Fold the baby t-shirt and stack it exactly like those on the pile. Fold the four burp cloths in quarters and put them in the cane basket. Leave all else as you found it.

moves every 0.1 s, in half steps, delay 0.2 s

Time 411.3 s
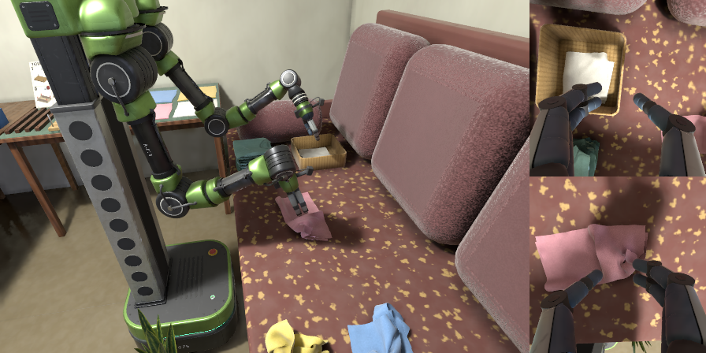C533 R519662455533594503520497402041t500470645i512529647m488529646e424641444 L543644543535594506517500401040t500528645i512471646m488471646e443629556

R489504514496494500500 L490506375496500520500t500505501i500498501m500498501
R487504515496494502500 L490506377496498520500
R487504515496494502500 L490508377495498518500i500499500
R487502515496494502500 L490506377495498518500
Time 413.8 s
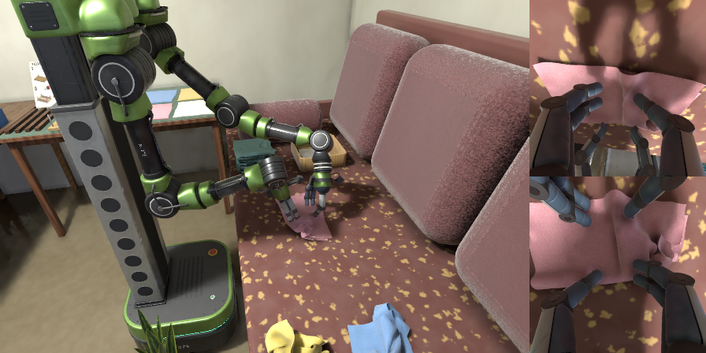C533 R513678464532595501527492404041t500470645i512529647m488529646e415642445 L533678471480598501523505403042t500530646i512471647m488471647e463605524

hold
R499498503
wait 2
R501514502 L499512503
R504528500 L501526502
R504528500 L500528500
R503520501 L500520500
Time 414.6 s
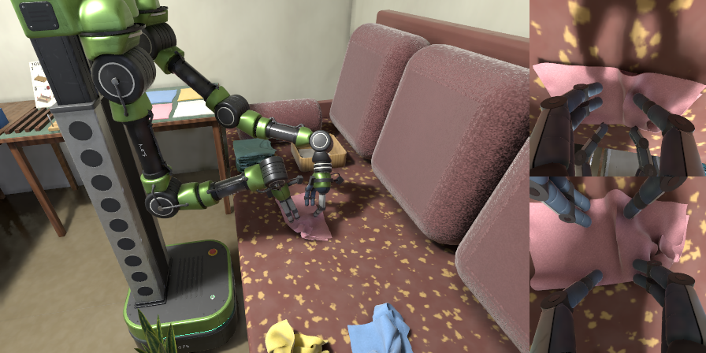C533 R513680464532595501527492404041t500470645i512529647m488529646e415642445 L534680471480598501523505403042t500530646i512471647m488471647e464605523

R500512500 L498512501
R498508501 L498506501
hold
hold
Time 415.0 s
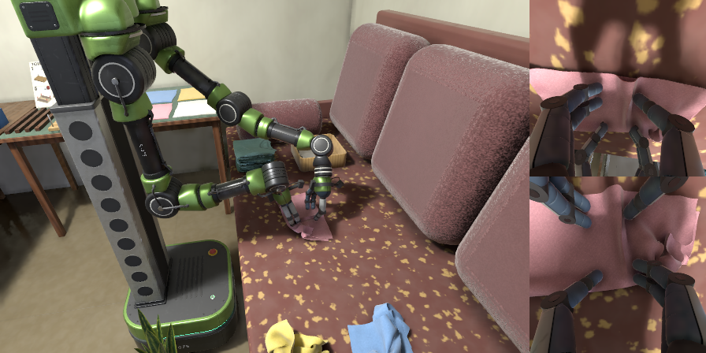C533 R514683464532595501527492404041t500470645i512529647m488529646e415642445 L534683471480598501523505403042t500530645i512471647m488471647e466602523

hold
hold
Rt500504500i500495500m500495500 Lt500495500i500506500m500506500
hold
Rt500504500i500495500m500495500 Lt500495500m500506499
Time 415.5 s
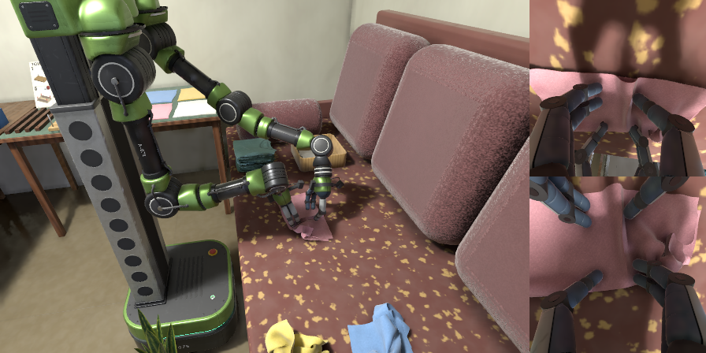C533 R513683464532595501527492404040t500471645i512528647m488528647e415642445 L534683471480598501523505403040t500529645i512471647m488472647e466602522

Rt500504500i500495500m500495500 Lt500495500i500505500m500506499
Rt500504500i500495500m500495500 L496502502t500495500i500505500m500506500
Rt500504500i500495500m500495500 Lt500495500i500505500
Rt500504500i500495500m500495500 Lt500495500i500505500m500505500
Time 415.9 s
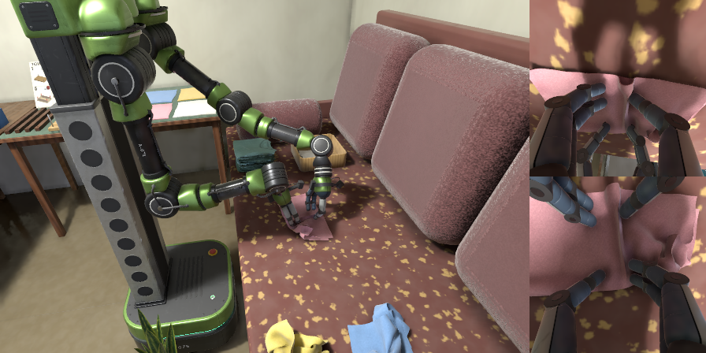C533 R513683464532595501527492404029t500476645i512521647m488522647e415642445 L534683471480598501523506403027t500523645i512476647m488480646e466602522

Rt500504500i500495500m500495500 Lt500495500i500505500m500506500
Rt500504500i500495500m500495500 Lt500495500i500506500
Rt500504500i500495500m500495500 Lt500495500m500505500
Rt500504500i500495500m500495500 Lt500495500i500506500m500506500
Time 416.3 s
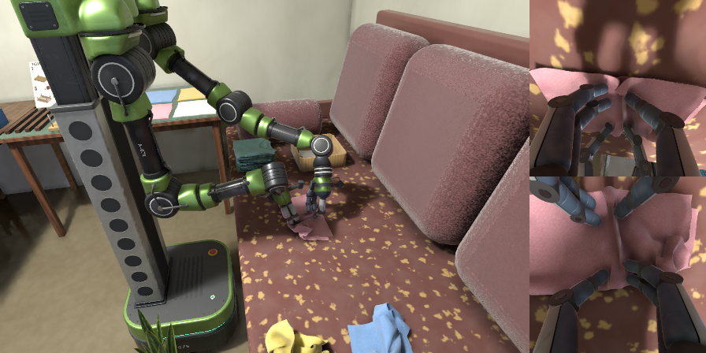C533 R513683464532595501527492404019t500480645i512516647m488517647e415642445 L534683471480598501523506403017t500517646i512480647m488486647e466601522

Rt500504500i500495500m500495500 Lt500495500i500506500m500506500
Rt500504500i500494500m500495500 Lt500495500i500506500m500506500
Rt500504500i500494500m500495500 Lt500494500i500506500m500506500
Rt500504500i500494500m500495500 Lt500494500i500506500m500507500
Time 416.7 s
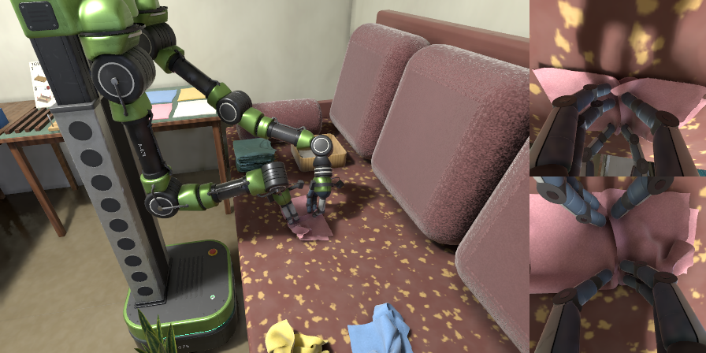C533 R513683464532595501527492404011t500484645i512511647m488513647e415642445 L534683471480598501523506403008t500513646i512483647m488491647e466601522

Rt500505500i500494499m500495500 Lt500494500i500506500m500507499
Rt500505500i500494499m500495500 Lt500494500i500503500
Rt500505500m500495500 Lt500497499i500502499m500503499
Rt500506500m500495500 Lt500487493i500510496m500511495
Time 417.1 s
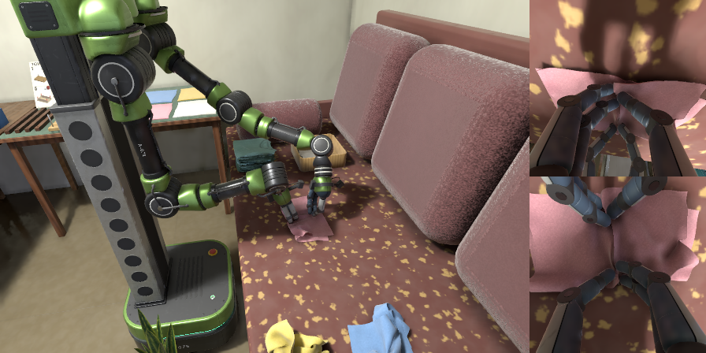C533 R513683464532595501527492404001t500489646i512505647m488508647e415642445 L534682471480598501523506403000t500507647i512488647m488497648e466601522

Rt500502499i500495499m500494499 Lt500478487i500518492m500518490
Rt500509496i500492497m500493497 Lt500474483i500522490m500523487
Rt500519490i500484492m500486493
Rt500528484i500477487m500480489 Lt500476485
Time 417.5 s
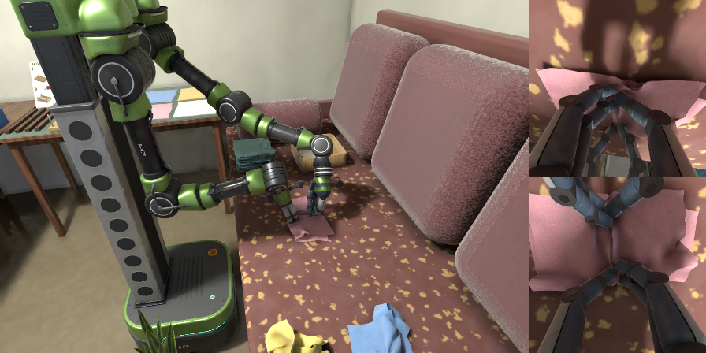C533 R514682464532595501527492404000t500489647i512505648m488506647e415642445 L534683471480598501523505403000t500503645i512491646m488499647e466601522

Rt500528483i500476487m500480489 Lm500521488
hold
hold
Rt500526485i500480488
hold
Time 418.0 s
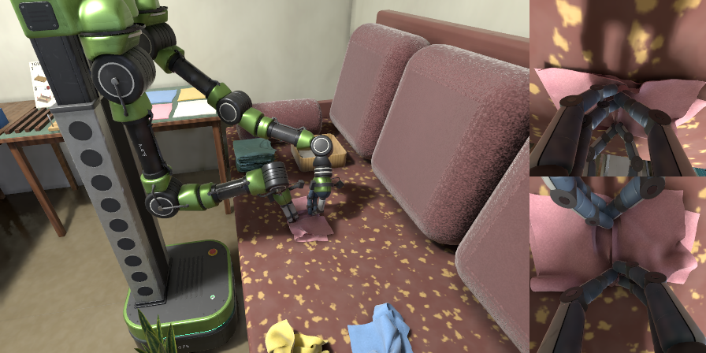C533 R514683464532595501527492404000t500492645i512500646m488505646e415642445 L534683471479598500523505403000t500503644i512491646m488499647e466602522

hold
hold
hold
hold
hold
hold
R494504501 L498504505
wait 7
R494502501 L497502503
R494494501 L497494503
R494484501 L497484503
R496474500i500483490 L500476504
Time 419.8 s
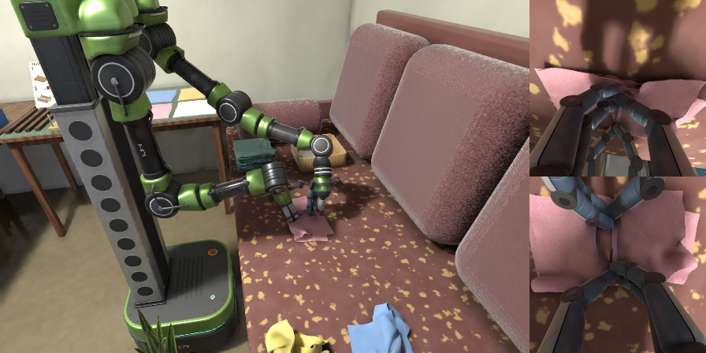C533 R514683464533595501527492404000t500492645i512499645m488505646e415642445 L534683471479598500523505403000t500503644i512491646m488499647e466602522

R496466500 L500466504
R496456500 L500454504
R496448502 L499444503
R496440502 L499440503
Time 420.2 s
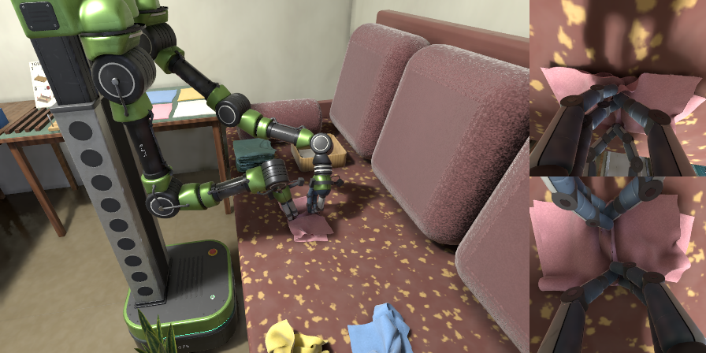C533 R514679464532595501527492404000t500493645i512498645m488505646e415642445 L534680471479598501523505403000t500503644i512492646m488499646e464604523

R496442502 L501440502
R496456502 L501456502
hold
hold
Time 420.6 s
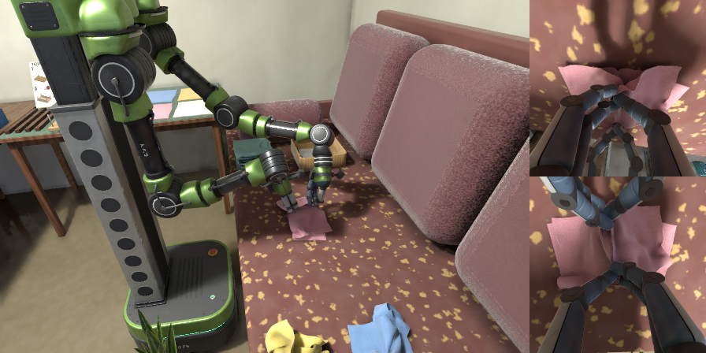C533 R514670464532595501527492404000t500493645i512498645m488505646e418641445 L534670471480598500523505403000t500503644i512492646m488499646e462607524

R496496500
hold
hold
hold
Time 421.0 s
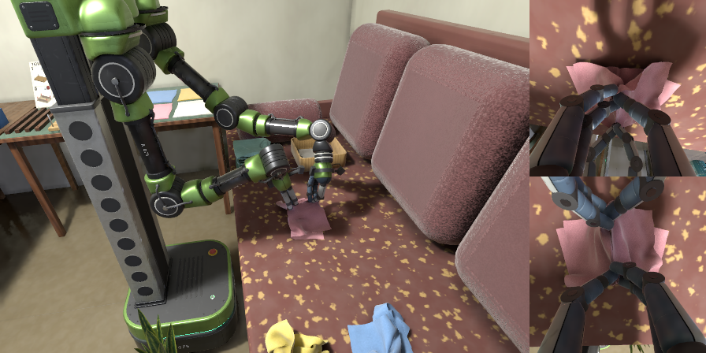C533 R514668464532595501527492404000t500493645i512498645m488505646e418641445 L533669471479598501523505403000t500502644i512492646m488499646e462607524

R495506502 L500506504
R495516502 L498514505
R493524503 L499522507
R493526503 L499524507
R493526503 L497526508
R495526502 L498524505
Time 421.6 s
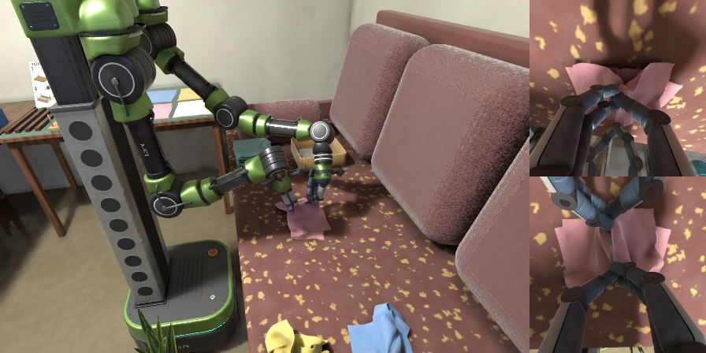C533 R513671464532595501527492404000t500493645i512498645m488505646e417642445 L533671471479598501523505403000t500502644i512492646m488499646e462607524

R494526501 L496526506
R492524501 L498524505
R494518501 L498516505
L500508504
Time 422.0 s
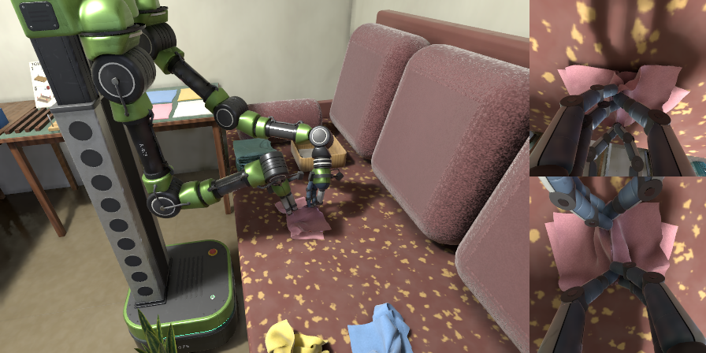C533 R513675465532595501527492404000t500493645i512498645m488505646e416642445 L533676472479598501523506403000t500502644i512492646m488500646e462607524

hold
hold
hold
Lt500478486m500520489
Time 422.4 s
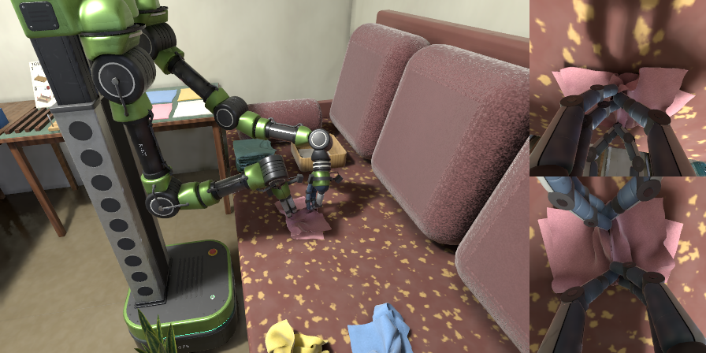C533 R513677465532595501527492404000t500493645i512498645m488505646e415642445 L533677472479598501523505403000t500503644i512492646m488500646e462607524

Rt500514491i500495495m500490494 Lt500489492i500509495m500509494
Rt500494498i500513500m500509499 Lt500510500i500492500m500487500
Rt500479501i500527502m500520501 Lt500523501i500481501m500478500
R496498502t500478502i500526502m500524501 Lt500523502i500478502m500479501
Rt500482502i500522502m500518501 Lt500520501i500485501m500480500
Rt500492500i500511500m500508500 Lt500509500i500494500m500488500
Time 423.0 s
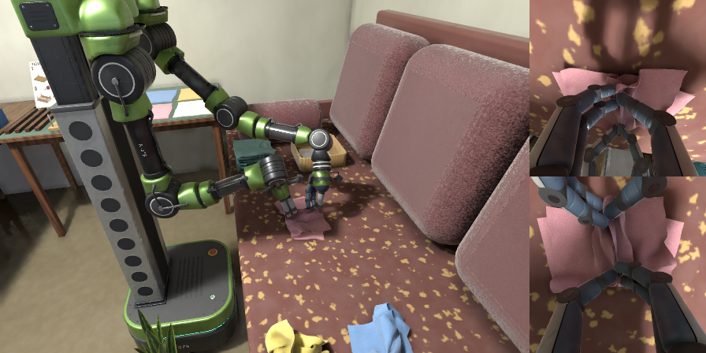C533 R513677465532595501527492404017t500481645i512514646m488517646e415642445 L533677472480598501523505403016t500517645i512481646m488486646e462607524

Rt500497500i500505500 Lt500504500
Ri500501500
Lm500499500
hold
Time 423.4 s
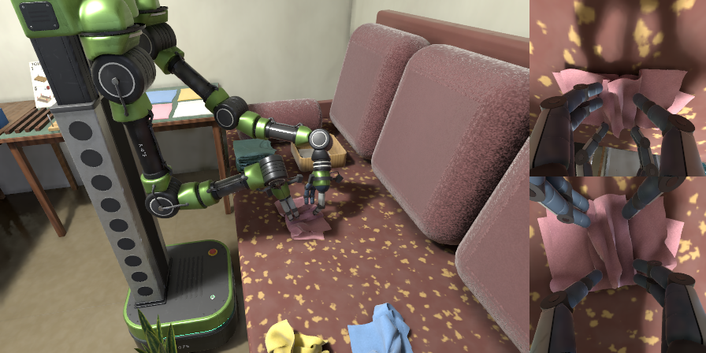C533 R513677465532595501527492404042t500469645i512529647m488529646e415642445 L533677472480598501523505403041t500530645i512471647m488472646e462607524

hold
R498496501 L496496502
R498484501 L498484501
R498472501 L498472501
R498462501 L499462503
R496458506 L496460506
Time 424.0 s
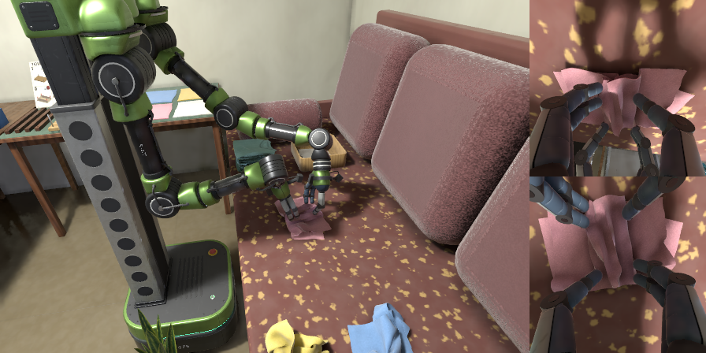C533 R513676465532595501527492404042t500469645i512529647m488529646e415642445 L533676472480598501523505403042t500530645i512471647m488471646e462608525

R489468525499504498500 L491468524500502496500
R480482548500506496500 L482480543500502489500
R473494567501508493500 L477492561500504485500
R468498576500508491500 L473496567502504484500
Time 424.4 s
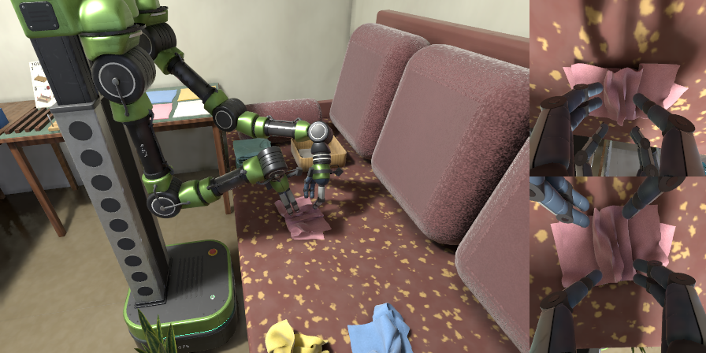C533 R512670467533595501525492404042t500469645i512529647m488529646e415642446 L532671475482598501522505403042t500530645i512471647m488471646e459612527

R467498578500508491500 L472496570502504484500
R469498573500508491500 L475498566502504484500
R478498554501506493500 L480498548
hold
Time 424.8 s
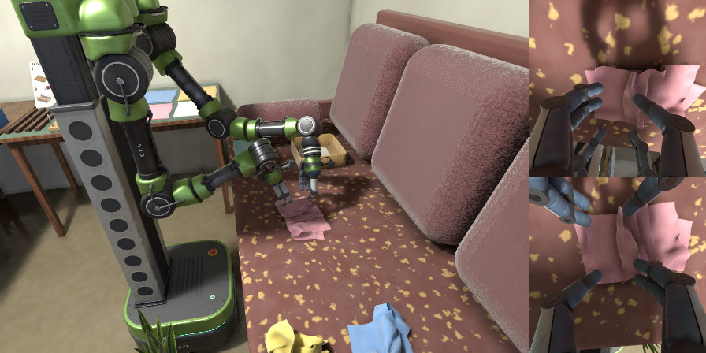C533 R507670480537593499520491402042t500469645i512529647m488529646e409642445 L529670486491600501521503402042t500530645i512471647m488471646e449622534

hold
hold
hold
hold
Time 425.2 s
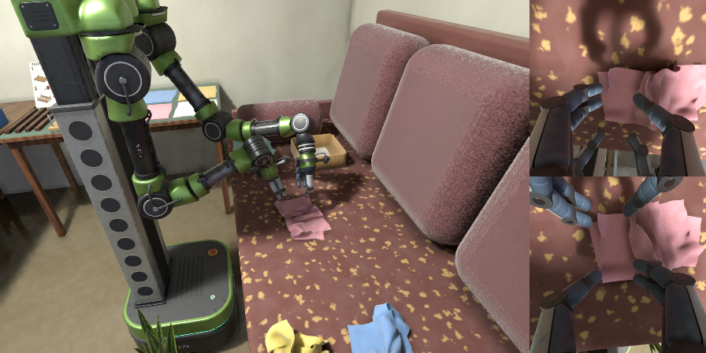C533 R506670483539592498518491402042t500469645i512529647m488529646e408642444 L527670489494600501520503402042t500530645i512471647m488471646e447624536

hold
R495524498497506499500t500505500i500495500m500495500 L493528503499498498500t500498500i500502500m500501500
R491550495496512500500 L487554506500496496500t500495499i500504499m500504499
R489566496497512499500 L485570507t500498500i500501500m500501500
R493562499t500505499i500496499m500496499 L491564504t500501500i500499500
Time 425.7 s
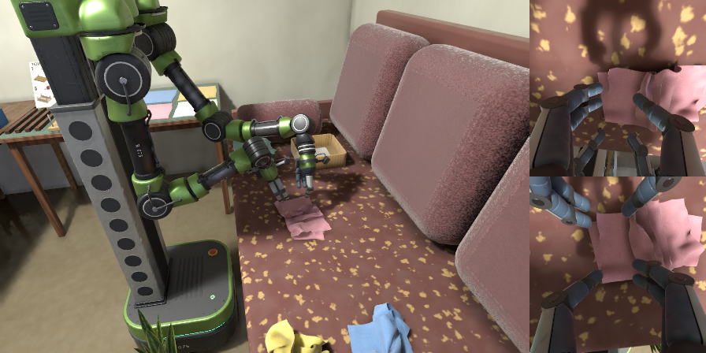C533 R505673483539592497516490402036t500473645i512526647m488526646e406642444 L527674489494600501521503402039t500528645i512473646m488472646e446625536

R496544500t500500501i500499500m500500501 L496544502
R498528501t500500501m500500501 L498528501
R498514501t500499500m500501500 L498514501
R498508501 L498508501
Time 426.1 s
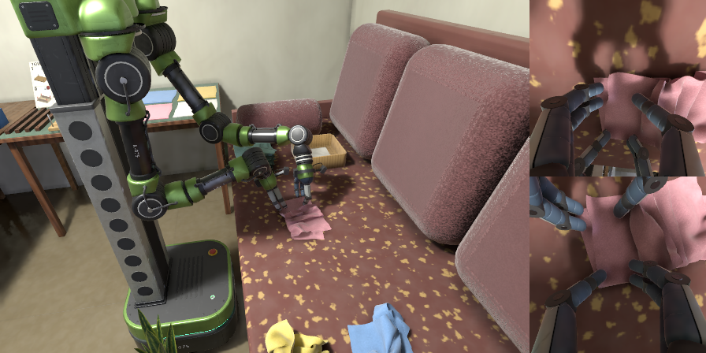C533 R505682483539592495513489401032t500475646i512524646m488524647e404641443 L526682490495600502522503402039t500529645i512472646m488472646e444627537

R498504501
L496504502
hold
Lt500501501
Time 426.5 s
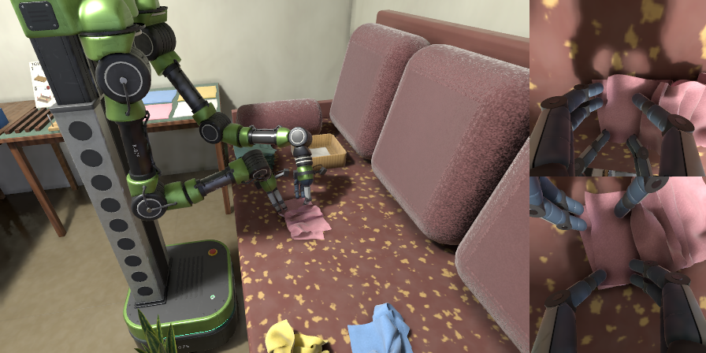C533 R505683483539592495513490401032t500475645i512524647m488524646e403641443 L526683490496600501522502402039t500529645i512472646m488472646e444627537

Rt500499501
hold
R498502501498500501500t500504500i500495500m500496500 Lt500496500i500504500m500504500
hold
Rt500505500i500495500m500496500 Lt500495500i500504500m500504500
Rt500504500i500495500m500496500 Lt500496500i500504500m500504500
Rt500504500i500495500m500496500 Lt500496500i500504500m500504500
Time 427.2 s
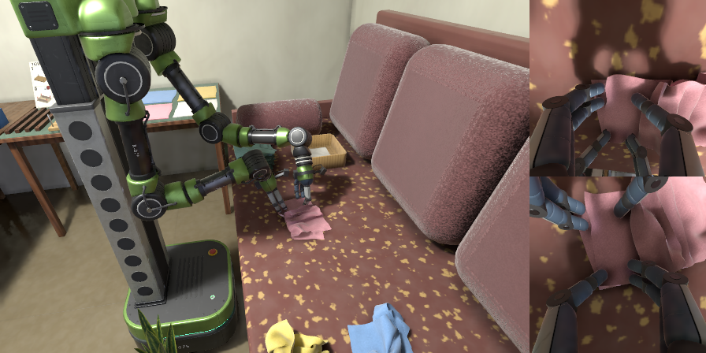C533 R505683483539592495513489401025t500478645i512520647m488521646e404641443 L526683490496600501522502402034t500526645i512475646m488475646e444627537

Rt500504500i500495500m500496500 Lt500496500i500504500m500504500
Rt500504500i500495500m500496500 Lt500496500i500504500m500504500
Rt500504501i500495500m500496500 L498502501t500496500i500504500m500504500
Rt500504501i500495500m500495500 Lt500496500i500504500m500504500
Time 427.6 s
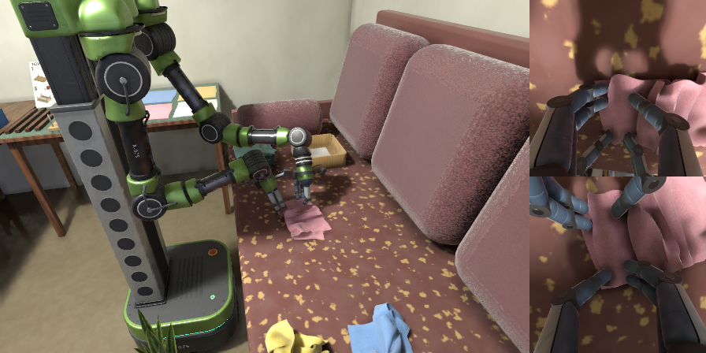C533 R505683483539592495513489401016t500483645i512514647m488518646e404641443 L526683490496600501522502402026t500522645i512479646m488480646e444627537

Rt500504500i500495500 Lt500496500i500504500m500504500
Rt500505500i500495500m500495500 Lt500496500i500504500m500504500
Rt500505500i500495500m500495500 Lt500496500i500505500m500504500
Rt500505500i500495500m500495500 Lt500496500i500505500m500504500
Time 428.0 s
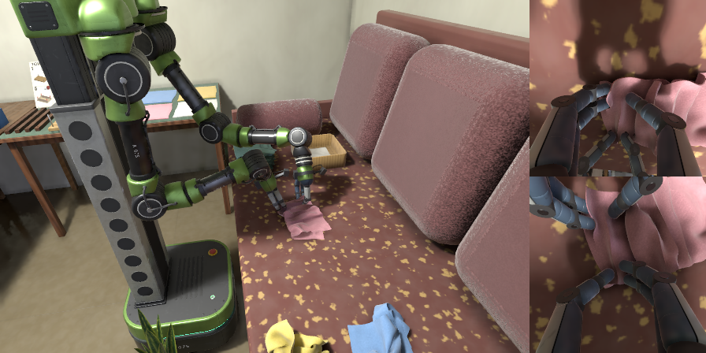C533 R505683483539592495513489401007t500488646i512509647m488514647e404641443 L526683489496600501522502402017t500518645i512483646m488484646e444627537

R498502501t500506500i500494500m500494500 Lt500496500i500505500m500504500
Rt500506499i500494499m500494499 Li500505500m500504500
Rt500507499m500493499 Lt500496500i500505500m500504500
Rt500502499m500493499 Li500505500m500504500
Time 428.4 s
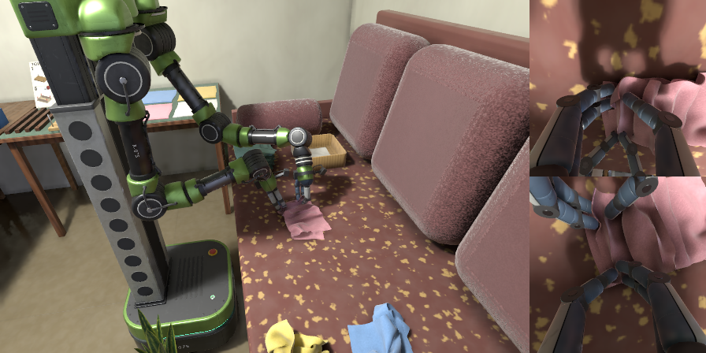C533 R505683482539592494513489401000t500492646i512505648m488512647e404641443 L526683489496600501522502402008t500514645i512489647m488489646e444627537

Rt500504498i500496498m500497499 Lt500496500i500505500m500505500
Rt500513494i500488495m500490496 Lt500496501i500505500m500505500
Rt500523488i500481491m500483492 Lt500496500i500505500m500506499
Rt500528482i500476486m500478489 Lt500501500i500506500m500507499
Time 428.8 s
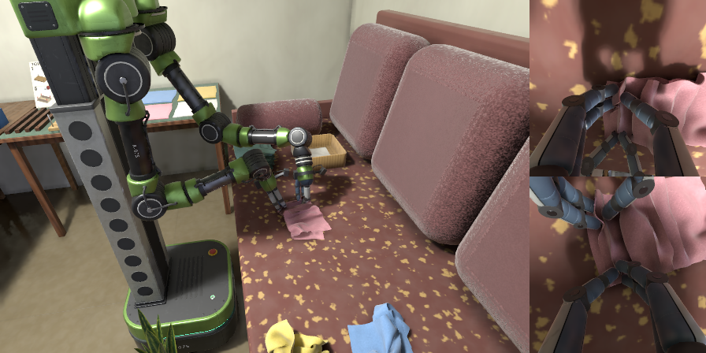C533 R505682482539592494513489401000t500493647i512505648m488511647e404641443 L526683489496600501522502402001t500511645i512493647m488492647e444627537

Rm500480490 Lt500498499i500502499m500503499
Rt500526483i500476487 Lt500488495i500509495m500510495
Rt500525484 Lt500478489i500515491m500517491
Lt500472484i500521488m500522487
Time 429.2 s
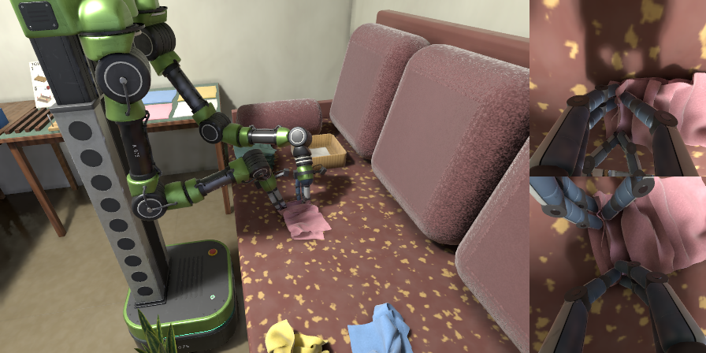C533 R505683483539592494513489401000t500496645i512504648m488508646e404641443 L526683490496600501522502402000t500511646i512496647m488494648e444627537

Lm500521488
Lt500474485
hold
hold
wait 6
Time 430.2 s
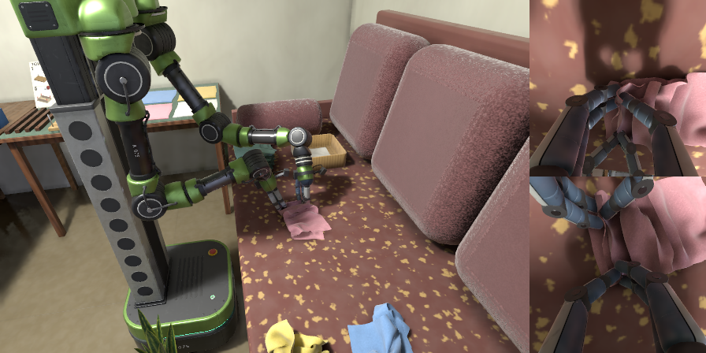C533 R505683483539592495513489401000t500496645i512504648m488507646e404641443 L526683489496600502522502402000t500509645i512496647m488495647e444627537

hold
hold
hold
hold
L496504502
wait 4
R497498499 L498500501
R497488499 L498490501
R497480499 L498480501
R498472501t500523486i500478489m500483492 L498472501
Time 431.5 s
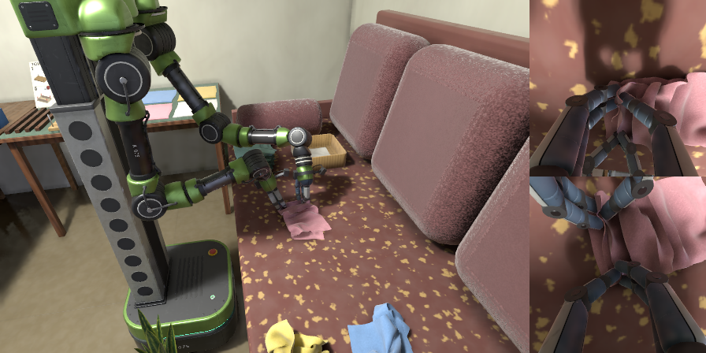C533 R505682483539592495513489401000t500496645i512504648m488507646e404641443 L526683489496600502522502402000t500509645i512496647m488495647e444627537

R498464501t500518490i500483491m500488494 L499464503i500520489
R499456503t500512494i500487494m500492497 L501456502
R501450502 L501450502
R503446501 L503446501
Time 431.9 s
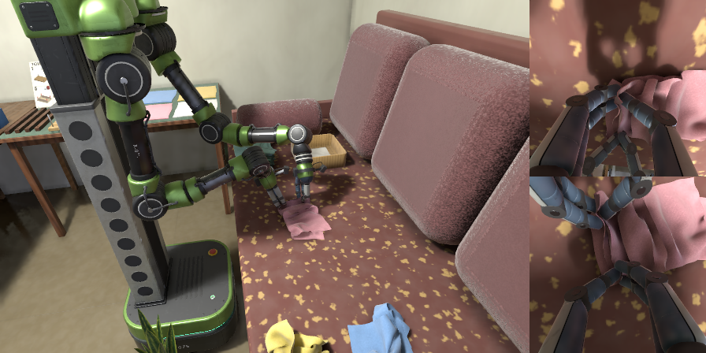C533 R505679482539592495513489401000t500495645i512504648m488507646e404641443 L526679490496600502522503402000t500509645i512496646m488495647e444627537

R503454501 L501454502
L500470500
R498486501
hold
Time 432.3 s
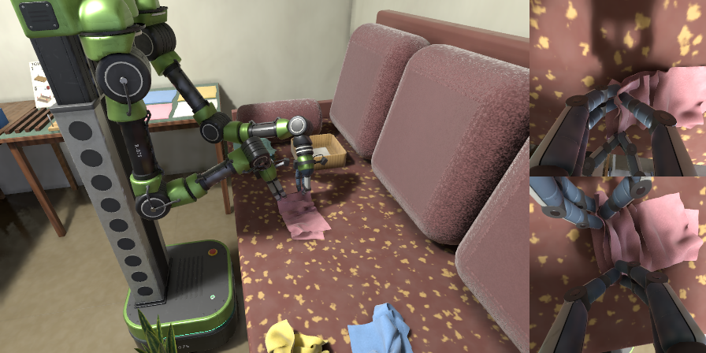C533 R505671483539592495513489401000t500495646i512504648m488507646e406642444 L526672490496600502522503402000t500509645i512496646m488495647e444626536

hold
L498498501
hold
hold
R503480497507494497500 L502478495499500494500
